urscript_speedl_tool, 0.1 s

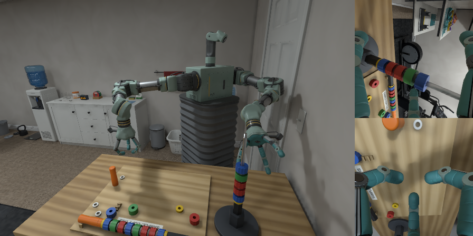R -265 475 785, 0 100 -1, 75 0 66, 37, tips 0 -26 133, 23 13 132, -23 13 133. L 295 394 551, -10 50 -86, 45 -75 -49, 142, tips 0 82 147, 71 -41 147, -71 -41 147. Base. Camera 671, -1 35 94, 100 4 0

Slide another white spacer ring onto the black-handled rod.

speedl(in_tool([0.151, -0.066, 0.132, 0.00, -0.02, 0.24]), a=5) # right
rq_move(189) # right
set_thumb([0.000, 0.000, 0.000]) # right
set_index([0.000, 0.000, 0.000]) # right
set_middle([0.000, 0.000, 0.000]) # right
speedl(in_tool([0.000, 0.000, 0.000, 0.00, 0.00, 0.00]), a=5) # left
rq_move(0) # left
set_thumb([0.000, 0.000, 0.000]) # left
set_index([0.000, 0.000, 0.000]) # left
set_middle([0.000, 0.000, 0.000]) # left
set_base([0.000, 0.000, 0.00])
